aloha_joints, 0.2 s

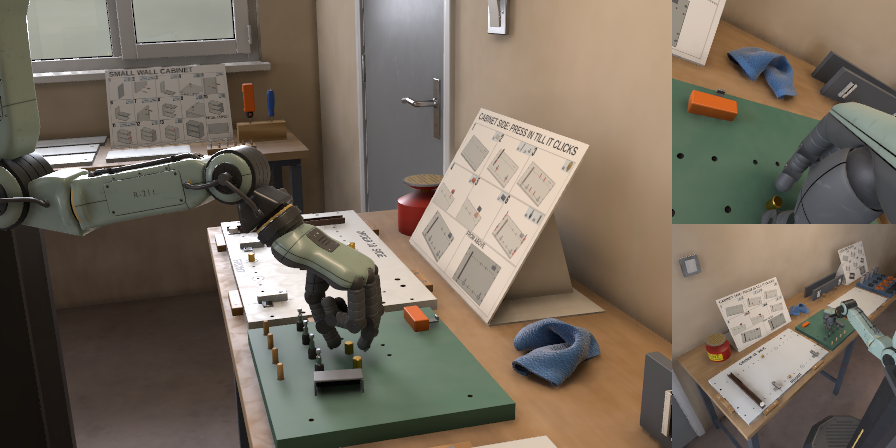R joints -20 -9 109 -6 -60 9, 509 158 23, 6 2 -100, 98 21 7, 11, tips 20 35 148, 21 77 150, 8 53 89, -13 49 79. Torso joints 733. Base. Camera 1021 -616 457, -54 79 -28, 83 55 -4
[-0.349, -0.151, 1.911, -0.098, -1.055, 0.154, 0.09, 0.020, 0.035, 0.148, 0.021, 0.077, 0.150, 0.008, 0.053, 0.089, -0.013, 0.049, 0.079, 0.733, 0.000, 0.000, 0.000]

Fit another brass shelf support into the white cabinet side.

[-0.349, -0.152, 1.910, -0.099, -1.052, 0.155, 0.08, 0.020, 0.036, 0.149, 0.021, 0.075, 0.150, 0.008, 0.053, 0.089, -0.013, 0.049, 0.080, 0.733, 0.000, 0.000, 0.000]
